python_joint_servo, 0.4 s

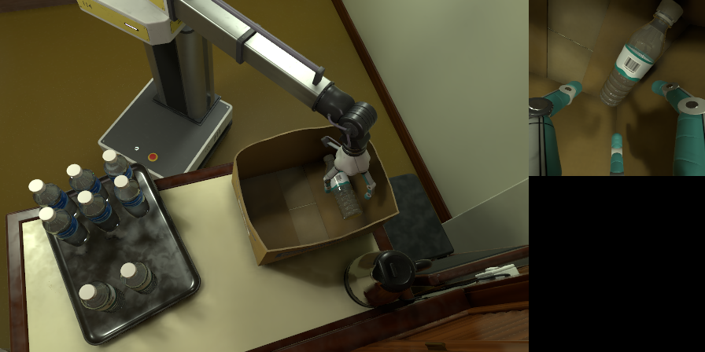R joints -79 208 208 -4 -73 -54, 242 909 132, 13 28 -95, -70 71 11, 111, tips 0 -63 147, 55 31 147, -55 32 146. Torso joints 786. Camera 764 809 1090, -40 -11 -91, -47 88 9
arm.servo_j([-1.381, 0.208, 0.208, -0.075, -1.271, -0.942])
arm.gripper.move(0.111)
arm.move_thumb(0.000, -0.063, 0.147)
arm.move_index(0.055, 0.031, 0.147)
arm.move_middle(-0.055, 0.032, 0.146)
torso.move(0.786)

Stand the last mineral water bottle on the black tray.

arm.servo_j([-1.385, 0.218, 0.218, 0.005, -1.329, -0.978])
arm.move_middle(-0.055, 0.031, 0.147)
